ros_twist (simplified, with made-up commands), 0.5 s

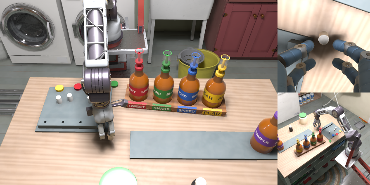R 923 -2 70, 0 0 -100, 97 23 0, 31, tips 19 -23 147, 18 23 147, -18 23 146, -18 -23 146. Base. Camera 1485 74 862, -68 6 -73, 8 100 1

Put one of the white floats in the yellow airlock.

twist: {linear: {x: 0.003, y: -0.003, z: -0.042}, angular: {x: 0.00, y: 0.00, z: 0.00}}
gripper: {position: 0.031}
thumb: {thumb_x: 0.000, thumb_y: 0.000, thumb_z: 0.000}
index: {index_x: 0.000, index_y: 0.000, index_z: 0.000}
middle: {middle_x: 0.000, middle_y: 0.000, middle_z: 0.000}
ring: {ring_x: 0.000, ring_y: 0.000, ring_z: 0.000}
cmd_vel: {linear: {x: 0.000, y: 0.000}, angular: {z: 0.000}}
